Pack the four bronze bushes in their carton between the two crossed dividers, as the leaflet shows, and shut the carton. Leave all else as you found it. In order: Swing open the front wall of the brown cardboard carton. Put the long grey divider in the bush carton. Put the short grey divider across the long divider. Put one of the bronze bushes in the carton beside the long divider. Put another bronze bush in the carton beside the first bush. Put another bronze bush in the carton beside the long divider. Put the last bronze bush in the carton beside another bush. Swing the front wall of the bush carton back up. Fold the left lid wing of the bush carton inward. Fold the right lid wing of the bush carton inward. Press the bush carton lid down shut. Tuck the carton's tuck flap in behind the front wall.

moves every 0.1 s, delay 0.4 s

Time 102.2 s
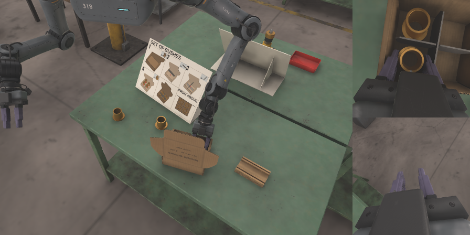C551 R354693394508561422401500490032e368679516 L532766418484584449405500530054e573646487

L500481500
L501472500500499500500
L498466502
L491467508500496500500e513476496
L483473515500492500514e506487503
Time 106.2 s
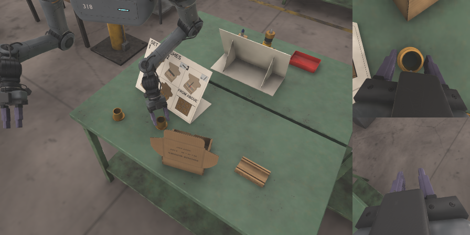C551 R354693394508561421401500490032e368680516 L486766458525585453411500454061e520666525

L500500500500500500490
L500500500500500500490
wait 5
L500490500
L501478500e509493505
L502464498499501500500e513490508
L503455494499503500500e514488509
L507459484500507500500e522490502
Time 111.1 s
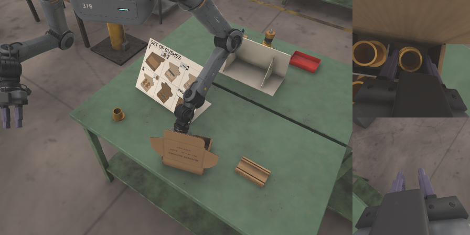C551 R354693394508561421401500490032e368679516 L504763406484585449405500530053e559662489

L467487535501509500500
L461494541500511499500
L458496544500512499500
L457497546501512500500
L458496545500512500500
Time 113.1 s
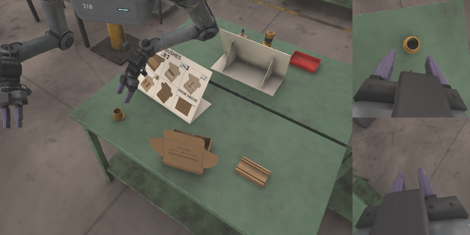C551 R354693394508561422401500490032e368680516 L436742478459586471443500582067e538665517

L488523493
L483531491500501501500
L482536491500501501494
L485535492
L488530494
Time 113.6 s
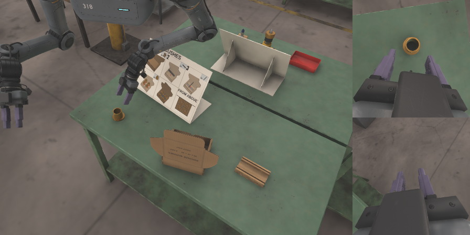C551 R354693394508561421401500490032e368680516 L434745476459586471443500582067e536666516

L493523496
L497515498
L499507499
hold
hold
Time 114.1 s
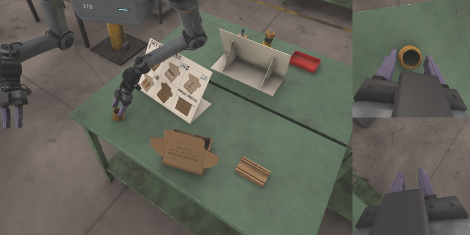C551 R354693394508561421401500490032e368680516 L426763472458586471444500583061e525673511

L501500500500500500460
L501501500500500500460
L500500500500500500460
hold
L500500500500500500460
L500500500500500500490
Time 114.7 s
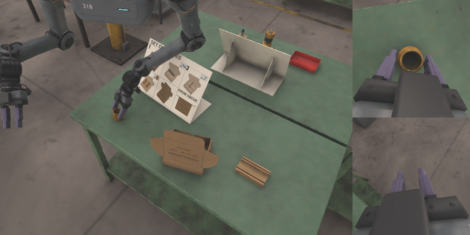C551 R354693394508561421401500490032e368680516 L426766472458586471444500583061e523674510

L500500500500500500490
L500500500500500500490
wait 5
L500490500
L500478499
L501465499500499500500
L505457497500498500500
L516461491500496500500
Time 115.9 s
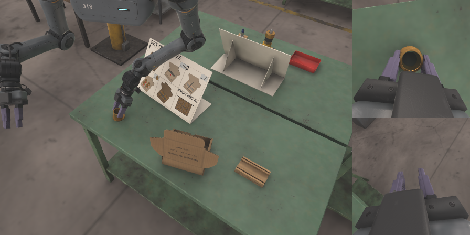C551 R354693394508561421401500490032e368680516 L426766472458586471444500583047e523674510

L528471484500493500500
L540483477500491500500e531489496
L547492472500489500500
L552496469499488500500
L552497470499488500500
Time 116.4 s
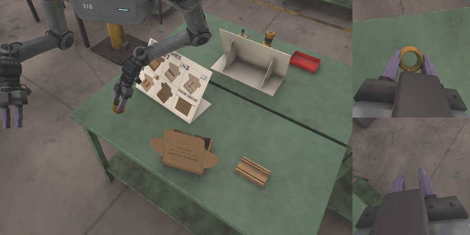C551 R354693394508561422401500490032e368680516 L431747469460586470440500580047e529670514

L552497470500488500500
L552497470500488500500
L553498469499488500500
L553498470499488500500
L552498470500488500500
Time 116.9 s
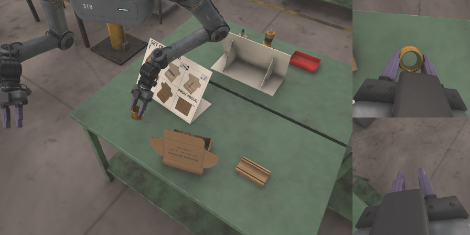C551 R354693394508561422401500490032e368680516 L458743454467586462424500565047e548663511

L553498470500488500500
L552498470500488500500e526476479
L550498472500489500500
L542498476500491500500
L532498482500493500500
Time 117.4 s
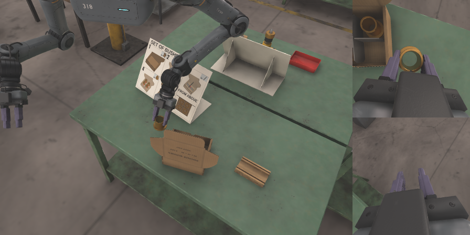C551 R354693394508561421401500490032e368680516 L487743438476586455411500546047e565651503

L517499490499496500500
hold
L500499501500499499500
hold
L500499500500500500500
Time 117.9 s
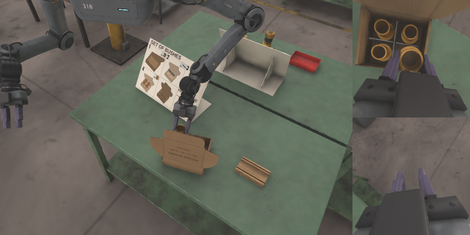C551 R354693394508561421401500490032e368680516 L510742425484586452405500531047e576640494

L500501500
L500511500
L500522500
L499532500
L499537499
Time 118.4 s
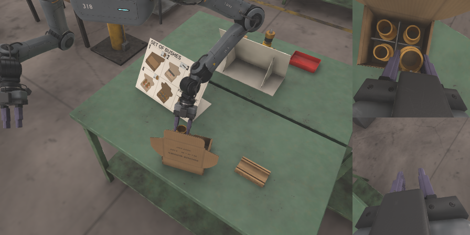C551 R354693394508561421401500490032e368680516 L510742425485586452404500530047e576639494

L500535499500501501500
L500529500
L501520500500500500500
L500512500500500500510
L501505500500500500507
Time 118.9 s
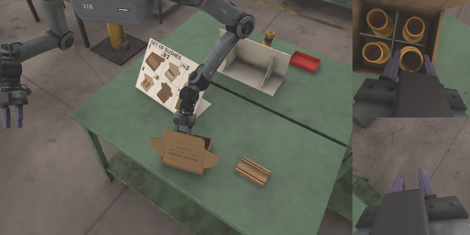C551 R354693394508561422401500490032e368680516 L510758425485586452405500530047e570649496

hold
hold
L500502500
hold
hold
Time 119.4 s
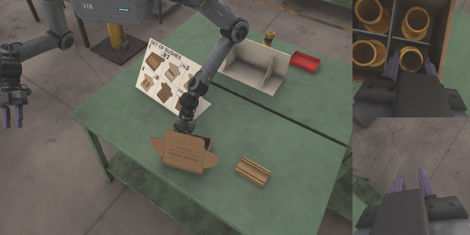C551 R354693394508561421401500490032e368679516 L510765424484586452405500530050e565654496

L500499500
hold
hold
hold
L500491500
L500480500
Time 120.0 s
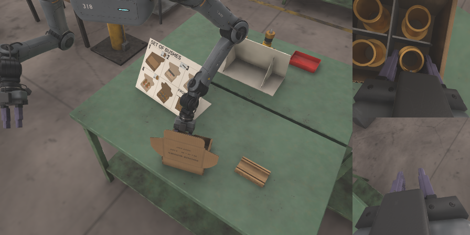C551 R354693394508561421401500490032e368680516 L510766425484586452405499530054e564655496

L501470500
L500465500500502500474e520476494
L501468501500507500500e522473487
L502475502500513500500
L502485504499520500500
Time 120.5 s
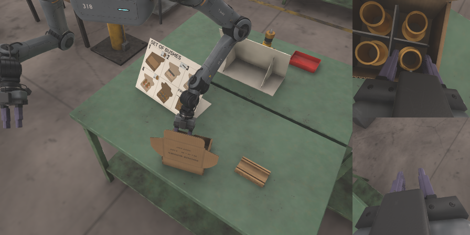C551 R354693394508561421401500490032e368680516 L510760425484586452405499530054e567652496

L503493505499526501500
L504497505500529501500
L505498505500529500500
L504498507500529500500
L504498507500529501500
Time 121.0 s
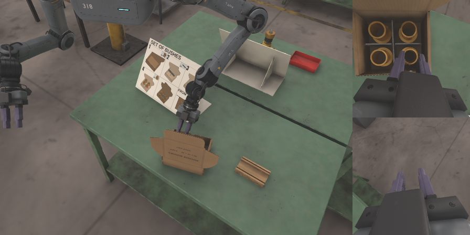C551 R354693394508561422401500490032e368679516 L511747426473586456415500553028e578638489

L505498506500528501500
L506498507500528501500
L506498507500529500500
L506498507500529500500
L506498507500528500500
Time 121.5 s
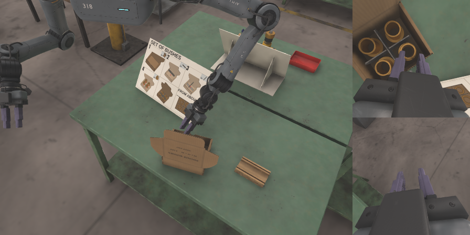C551 R354693394508561421401500490032e368679516 L513745429453585477456500590028e584628476

L507498506500527500500
L506498506500523501500
L504498504500517501500
L503499503501509500500
hold
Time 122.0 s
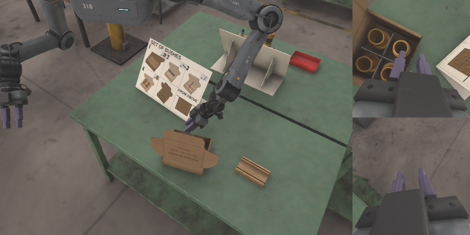C551 R354693394508561421401500490032e369679516 L517744433448585504509500600028e584626468

hold
L499501500500500500500
hold
L498506500
L495515501
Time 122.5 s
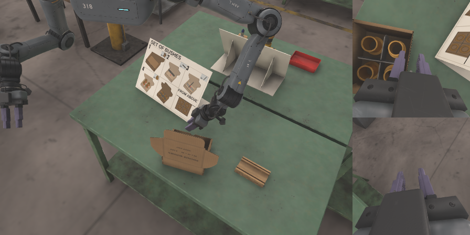C551 R354693394508561421401500490032e369679516 L519744435449585516530500596028e583629465

L493524502500500499500
L493530502499501499500
L495529501
L497522500
L499513500
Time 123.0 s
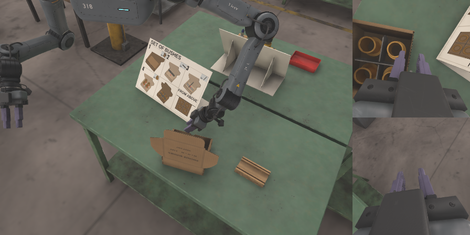C551 R354693394508561422401500490032e369679516 L517748435449585516530500595028e581632465

hold
L501502500500500499472
L500502500
hold
hold
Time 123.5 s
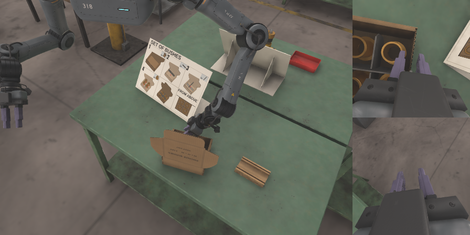C551 R354693394508561421401500490032e369679516 L515759436449585516531501595028e575643466

hold
hold
hold
hold
hold
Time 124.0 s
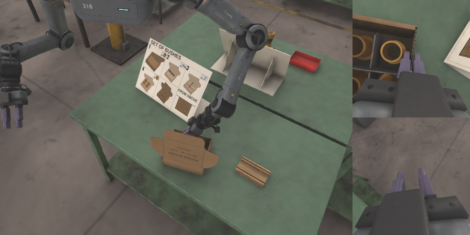C551 R354693394508561422401500490032e369679516 L515760436450585516531500595005e575644466

hold
L492500504500495500500
L484500509500490500500
L475500514500485501500
L470500517500483501500
L467500516501483501500
L466500514501482501500
L464500511500482501500
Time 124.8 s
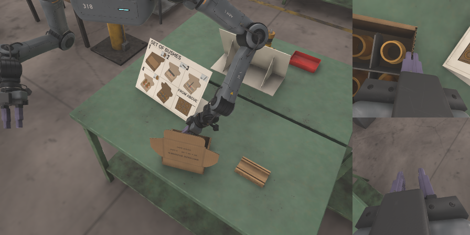C551 R354693393508561421401500490032e369679516 L513760437449585512523500597003e575644468

L463500510500482502500
L463500506500482502500
L462500504500482502500
L463500501500482502500
L464500499500482502500
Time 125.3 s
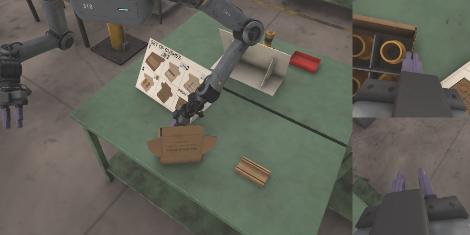C551 R354693394508561421401500490032e368679516 L496760443449586493488501599003e574647481

L470500498500485502500
L477500498500489502525
L487500498500494502500
L494500499499498502500
hold
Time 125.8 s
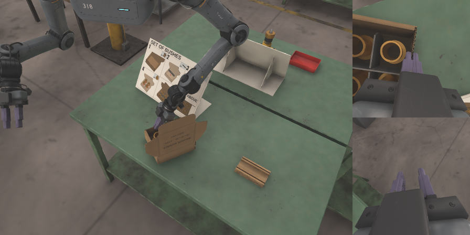C551 R354693394508561421401500490032e368679516 L476760444456586474451501587002e560658496

hold
hold
hold
hold
R513500495501495501468 L500490500
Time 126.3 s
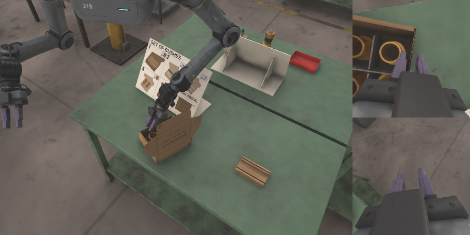C551 R354693394508561421401500490032e368679516 L471760443457585470444501583028e557660498

R528501489503489502500 L500479500
R540501483504484503500 L501469498
R547501481504480504500 L499461496501502500504
R552501480505478504500 L498457489501506499500
R553500479505477504500e469493450 L496457480501510497500
